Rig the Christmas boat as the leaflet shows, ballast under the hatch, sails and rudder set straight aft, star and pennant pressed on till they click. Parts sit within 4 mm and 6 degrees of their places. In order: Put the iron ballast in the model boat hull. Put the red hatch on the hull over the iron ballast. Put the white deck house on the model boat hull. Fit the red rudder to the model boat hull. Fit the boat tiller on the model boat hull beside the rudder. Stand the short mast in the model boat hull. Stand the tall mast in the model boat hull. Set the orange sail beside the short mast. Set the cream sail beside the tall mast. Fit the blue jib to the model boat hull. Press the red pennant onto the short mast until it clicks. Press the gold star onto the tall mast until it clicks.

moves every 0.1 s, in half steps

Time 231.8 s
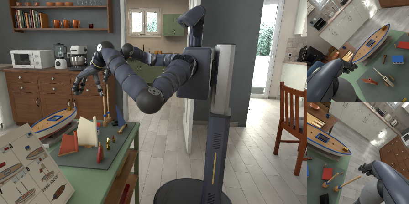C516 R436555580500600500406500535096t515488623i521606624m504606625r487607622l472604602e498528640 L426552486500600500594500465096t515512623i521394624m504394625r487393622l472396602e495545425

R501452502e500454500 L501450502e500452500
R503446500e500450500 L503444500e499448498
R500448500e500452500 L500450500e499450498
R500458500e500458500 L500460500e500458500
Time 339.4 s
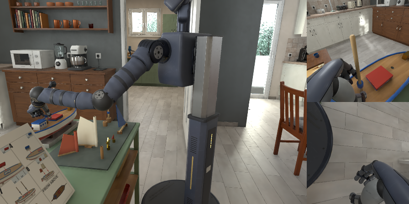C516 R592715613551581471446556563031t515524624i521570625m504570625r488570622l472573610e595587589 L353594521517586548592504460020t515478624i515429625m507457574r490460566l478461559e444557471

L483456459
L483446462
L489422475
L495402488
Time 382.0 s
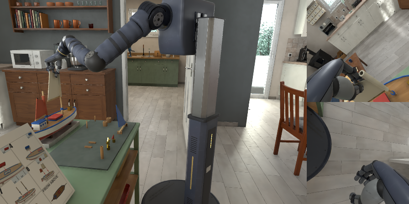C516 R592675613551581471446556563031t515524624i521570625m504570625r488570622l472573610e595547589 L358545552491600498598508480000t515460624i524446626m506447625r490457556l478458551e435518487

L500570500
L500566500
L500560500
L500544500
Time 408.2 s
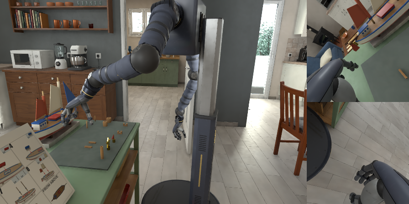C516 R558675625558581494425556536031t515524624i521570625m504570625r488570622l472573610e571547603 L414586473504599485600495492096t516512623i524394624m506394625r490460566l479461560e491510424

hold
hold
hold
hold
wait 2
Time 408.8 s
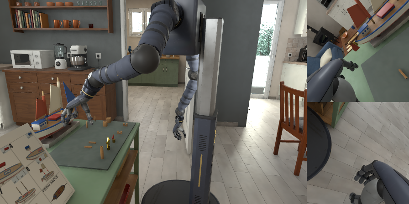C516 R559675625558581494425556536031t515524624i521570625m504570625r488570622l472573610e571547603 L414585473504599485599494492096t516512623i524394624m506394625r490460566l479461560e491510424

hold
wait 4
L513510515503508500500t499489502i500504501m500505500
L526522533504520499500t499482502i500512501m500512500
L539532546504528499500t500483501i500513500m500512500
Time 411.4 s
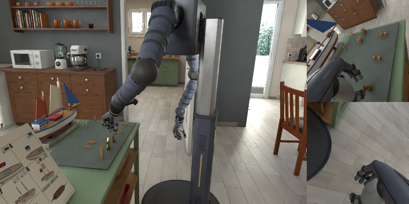C516 R559675625558581494425556536031t515524624i521570625m504570625r488570622l472573610e571547603 L446612513500600500561500421022t515472625i524435625m506434625r490460566l479461559e491522433

hold
hold
L502500499
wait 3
L500514500500502500500
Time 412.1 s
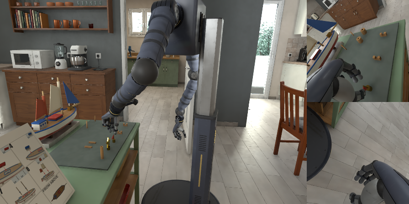C516 R559675625558581494425556536031t515524624i521570625m504570625r488570622l472573610e571547603 L446612513500600500561500421022t515472625i524435625m506434625r490460566l479461559e491522433

L499528498
L499534498502502499500
L500532500
L498526501
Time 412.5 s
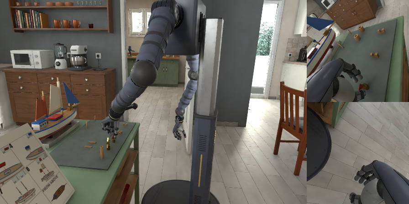C516 R559675625558581494425556536031t515524624i521570625m504570625r488570622l472573610e571547603 L446619513500600501560500420022t515472625i524435625m506434625r490460566l479461559e490524436

L501520502
L500510500
hold
L500500500
L500500500t500495500i500505500m500504500
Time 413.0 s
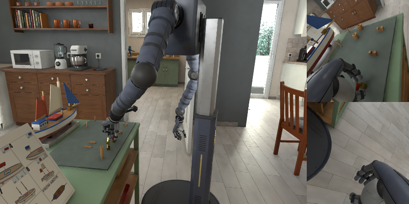C516 R559675625558581494425556536031t515524624i521570625m504570625r488570622l472573610e571547603 L446622513500600501560500420022t515472625i524435625m506434625r490460566l479461559e490525437

Lt500494500m500505500
Li500506500m500505500
Lt500495500i500506500m500505500
Lt500495500i500506500m500505500
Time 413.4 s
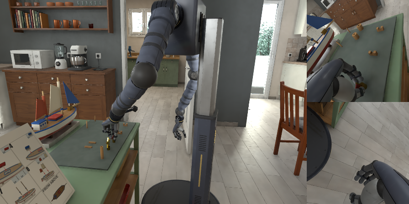C516 R559675625558581494425556536031t515524624i521570625m504570625r488570622l472573610e571547603 L446622513500600501560500420010t515466625i524441626m506440625r490460566l479461559e490525437

Lt500495500i500506500m500505500
Lt500495500i500506500m500505500
Lm500501500
Lt500494498i499502498m500503498
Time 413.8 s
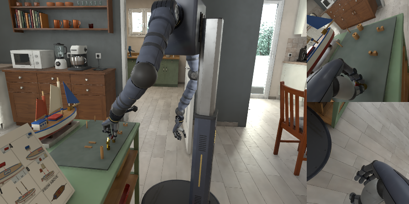C516 R559675625558581494425556536031t515524624i521570625m504570625r488570622l472573610e571547603 L446621513500600501560500420001t515462625i524448626m506443626r490460566l479461559e490525437

Lt501489496i498503498m500505497r500500497l500499498
L500498500t501486494i498504497m500508496l500500497
L500484500t501492497i499503499m500506497r500500497
L500468500r500500497l501500498
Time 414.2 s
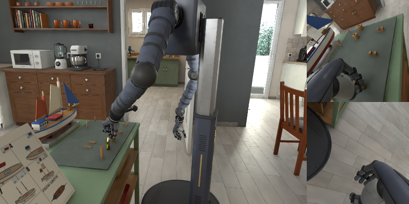C516 R559675625558581494425556536031t515524624i521570625m504570625r488570622l472573610e571547603 L446620513500600501560500420000t515458623i523448625m506442626r490460563l479461557e490525436

L500462500r500500497l501499498
L502466499t501493498i499504499m500507497l501499498
L500480500m500504499r500500497l500500498
Li499504498l500500498
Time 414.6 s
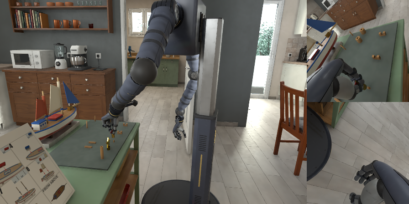C516 R559675625558581494425556536031t515524624i521570625m504570625r488570622l472573610e571547603 L446614513500600501560500420000t515458623i523449625m507446625r490460560l479460554e490521433

Lt501492497i499505498m499504498r500499497l500500498
Lm499505498l500499498
L497496500t501491497
L486478502r499499499l500499499
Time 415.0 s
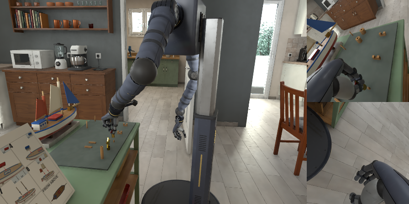C516 R559675625558581494425556536031t515524624i521570625m504570625r488570622l472573610e571547603 L446613513500600501560500420000t515457623i523449625m506446625r490459557l479460552e489521433

L470456505i499505498l500499499
L457432508t501491496r499499499
L445418510501498502500t501490496m500505497r500498499
L441410511
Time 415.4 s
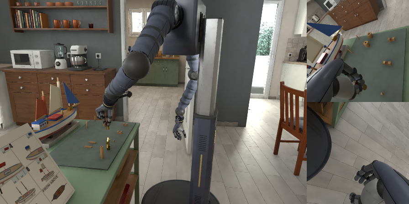C516 R559675625558581494425556536031t515524624i521570625m504570625r488570622l472573610e571547603 L437600515500600501560501420000t515457623i524449625m506446625r490458556l478459551e483515431

L440408509i498506498
L440408509503498500500t501490496
L440408509t501489496
L439408512
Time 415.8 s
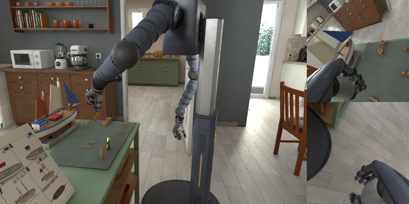C516 R559675625558581494425556536031t515524624i521570625m504570625r488570622l472573610e571547603 L424581517499600502561502421000t515457623i523450625m506447625r490457556l478459551e474506429

L438408511
L439408512501498502500m500506498
L438410511
L431416511503498500500
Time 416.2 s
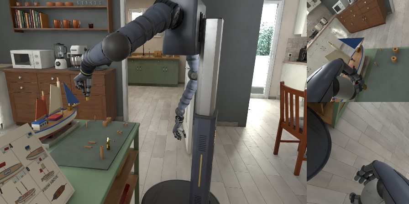C516 R559675625558581494425556536031t515524624i521570625m504570625r488570622l472573610e571547603 L411561519498600503562503421000t515457623i523450625m507447625r490457556l478459551e467501431

L421424512503498500500t501488496m499506497
L411440513501498502500
L403456512503498503500
L395474513504496502500t501488495i498507497e452508554
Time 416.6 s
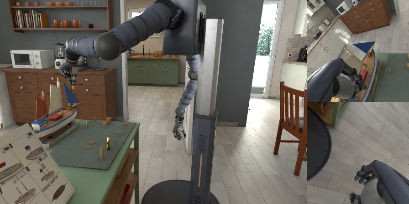C516 R559675625558581494425556536031t515524624i521570625m504570625r488570622l472573610e571547603 L392548522498600505563505422000t515457624i523449625m506447625r490457556l478459551e458501438

L393488513504496502500
L390496512503496503500
L391500508504496505500
L398500495508490506500
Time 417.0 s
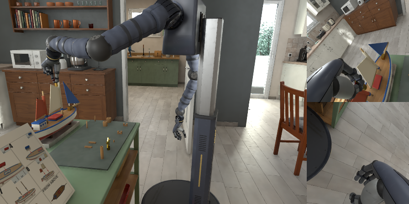C516 R559675625558581494425556536031t515524624i521570625m504570625r488570622l472573610e571547603 L369546525497600508565508424000t515457623i523450625m506447625r490457556l478459551e447503453

L409504480512486508500
L438514476511488509500
L469526482506492508500
L488520489
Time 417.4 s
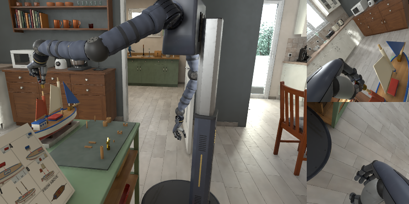C516 R559675625558581494425556536031t515524624i521570625m504570625r488570622l472573610e571547603 L355548521492599514570516430000t515457623i523450625m506447625r490457556l478459551e444505460

hold
hold
L501502502
hold
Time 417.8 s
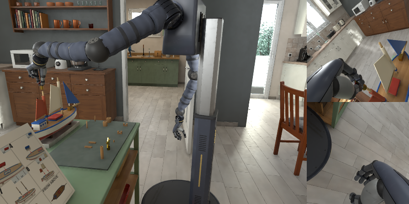C516 R559675625558581494425556536031t515524624i521570625m504570625r488570622l472573610e571547603 L354549521491599514570517431000t515457623i523450625m506447625r490457556l478459551e445505460

hold
L502502499500502500500
L500502500501506502500
L500504500501506502500
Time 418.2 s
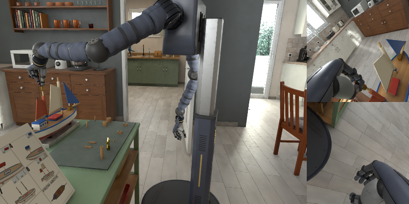C516 R559675625558581494425556536031t515524624i521570625m504570625r488570622l472573610e571547603 L354550521490598515568518429000t515457623i523450625m506447625r490457556l478459551e445505460

L500504500501506502500
L502504499501506502500
L502504499501506502500
L502504499501506502500
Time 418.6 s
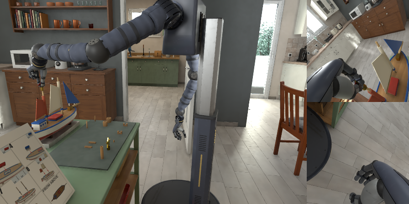C516 R559675625558581494425556536031t515524624i521570625m504570625r488570622l472573610e571547603 L355551521490598516565519426000t515457623i523450625m506447625r490457556l478459551e445506461

L501506502501506502500
L500510500
L500514500500502500500
L500516500
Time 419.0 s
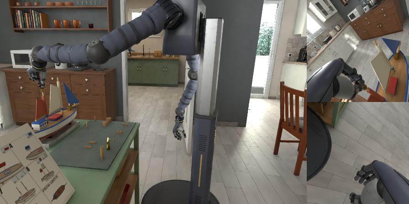C516 R559675625558581494425556536031t515524624i521570625m504570625r488570622l472573610e571547603 L355553521490598517563519425000t515457623i523450625m506447625r490457556l478459551e445507462

L501518502
L501512502
L500504500
Lm500506497
hold
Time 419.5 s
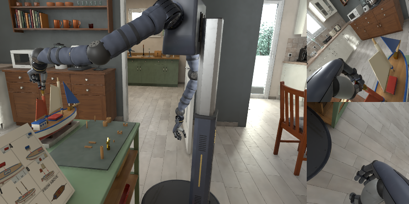C516 R559675625558581494425556536031t515524624i521570625m504570625r488570622l472573610e571547603 L355555521490598517563519425000t515457623i523450625m506447625r490457556l478459551e445508462

hold
hold
L500506500
L500512500
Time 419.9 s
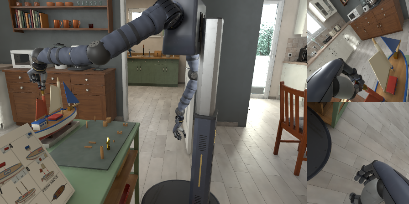C516 R559675625558581494425556536031t515524624i521570625m504570625r488570622l472573610e571547603 L355555521490598517563520425000t515457623i523450625m506447625r490457556l478459551e445508463

L500516500
L500520500
L500522500
L502526499
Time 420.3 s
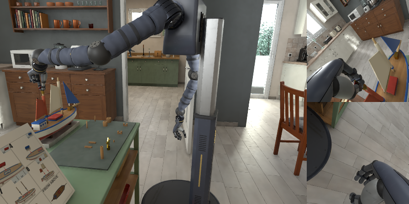C516 R559675625558581494425556536031t515524624i521570625m504570625r488570622l472573610e570547603 L354556521489598518563521425000t515456623i523449625m506447625r490457556l478459551e445508463

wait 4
L502526499
hold
hold
L502520499
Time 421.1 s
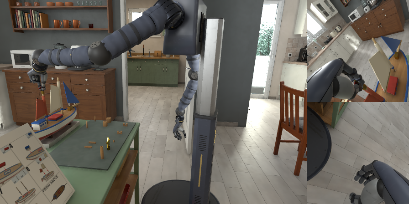C516 R559675625558582494425556536031t515524624i521570625m504570625r488570622l472573610e570547603 L354556521489598518563521425000t515456623i523449625m506447625r490457556l478459551e445508463

L502512499
L502506499
L500500500
L500494500
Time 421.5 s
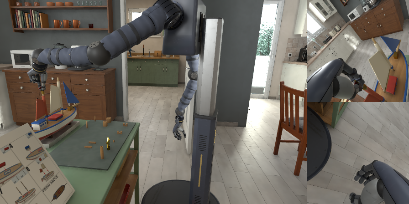C516 R559675625558581494425556536031t515524624i521570625m504570625r488570622l472573610e571547603 L355556521490598517563520425000t515456623i523449625m506447625r490457556l478459551e445508463

L500490500
hold
hold
hold
hold
